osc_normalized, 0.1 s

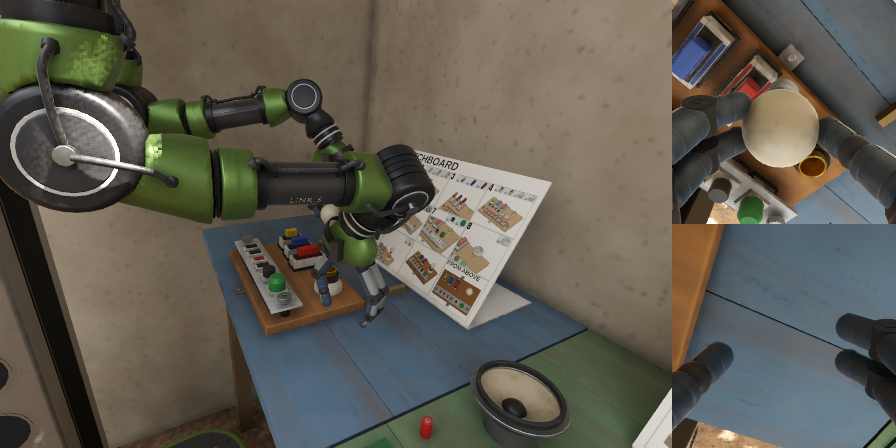R 348 -199 891, 0 0 -100, 43 -90 0, 60, tips 0 -39 145, 12 38 147, -12 38 147. L 447 20 974, -1 2 -100, 58 -82 -2, 35, tips 0 26 145, 12 -26 146, -12 -27 147. Base. Camera 73 -599 1226, 49 79 -36, 85 -52 3

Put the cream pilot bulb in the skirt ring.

[0.000, 0.000, 0.000, 0.000, 0.000, 0.000, 0.05, 0.000, 0.000, 0.000, 0.000, 0.000, 0.000, 0.000, 0.000, 0.000, -0.068, -0.112, -0.006, 0.000, 0.000, 0.000, 0.67, 0.000, 0.000, 0.000, 0.000, 0.000, 0.000, 0.000, 0.000, 0.000, 0.000, 0.000, 0.000]
